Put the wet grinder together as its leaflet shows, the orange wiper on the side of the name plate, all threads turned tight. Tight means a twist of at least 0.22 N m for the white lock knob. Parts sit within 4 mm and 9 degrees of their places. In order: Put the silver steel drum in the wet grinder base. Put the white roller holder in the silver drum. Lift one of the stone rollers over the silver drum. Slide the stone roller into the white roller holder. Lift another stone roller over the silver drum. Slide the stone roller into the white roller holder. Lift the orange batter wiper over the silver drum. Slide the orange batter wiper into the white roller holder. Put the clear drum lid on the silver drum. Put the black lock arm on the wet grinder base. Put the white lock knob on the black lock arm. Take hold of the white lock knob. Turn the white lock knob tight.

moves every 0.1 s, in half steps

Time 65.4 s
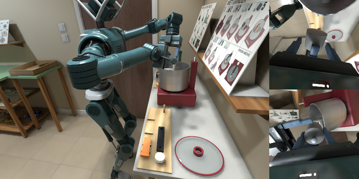C528 R541559441551543575475590465057e461536346 L540558438475590464582500443080e535521529

L498498501500500500460
L498500501500500500460
L500500500500500500460
L500500500500500500460
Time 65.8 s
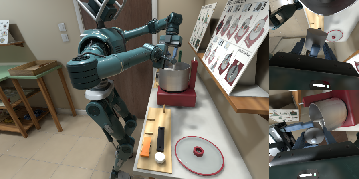C528 R541559442551543575475590465057e461536346 L540558438476590464582500443058e535521529

L500500500500500500460
L500500500500500500490
L500500500500500500490
L498500501500500500490
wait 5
R500498500500500500517
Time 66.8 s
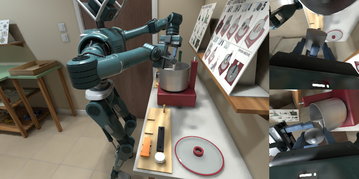C528 R541559442551543575475590465057e461536346 L540558438476590464582500443057e535521529

hold
hold
hold
hold
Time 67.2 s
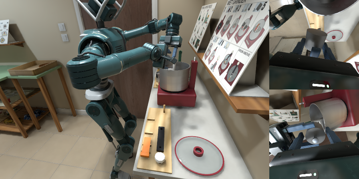C528 R541559441551543575475591465074e461536346 L540558438475590464582500443057e535521529

hold
R493496490
R478484471 L500496500
R463482445499504503497 L502494513
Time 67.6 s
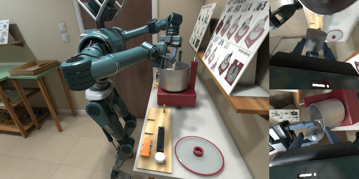C528 R539557437551543575475590465074e457537346 L540558438475590464582500443057e535521529

R454494422496510511500 L504492534
R452526410491520522497 L506490562
R458568407486532534500 L510488587
R461596405481540543496 L518486603505496497500
